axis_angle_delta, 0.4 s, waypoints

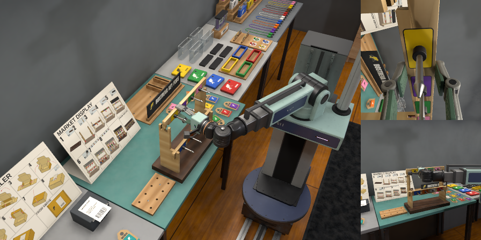R 493 -448 1124, -22 -98 -1, 0 0 100, 39. Base. Camera 1497 107 2148, -64 -35 -68, -48 87 0

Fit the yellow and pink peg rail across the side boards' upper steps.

position: -0.1 0.1 -0.9; gripper: 2.8
base: -0.1 0.0 0.0
